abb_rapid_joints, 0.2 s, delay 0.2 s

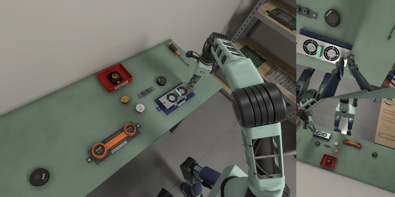R joints -5 40 -55 88 -146 -70 -82, 486 -275 56, 0 0 -100, 44 -90 0, 14. Torso joints 253. Base. Camera 366 335 722, 27 -47 -84, -71 -68 15
MoveAbsJ [-4.8,40.3,-54.9,87.9,-145.6,-70.1,-82.1], vmax, fine, tool0;
g_MoveTo 13.8;
Set_torso [253.4];
Set_base [0.0,0.0,0.0];

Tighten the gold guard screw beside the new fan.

MoveAbsJ [-6.9,42.3,-58.7,88.1,-142.4,-71.2,-64.8], vmax, fine, tool0;
g_MoveTo 0.0;
